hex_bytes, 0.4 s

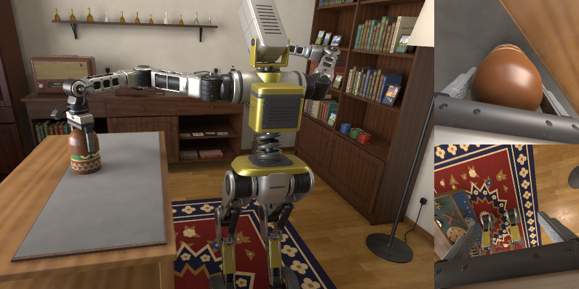R 263 267 1513, 0 100 0, 98 0 19, 110. L -482 407 1004, 0 100 0, -75 0 66, 102. Camera 519, 1 36 93, 100 -3 0

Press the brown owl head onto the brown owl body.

8008008008008008000007FF8059348008008002EB
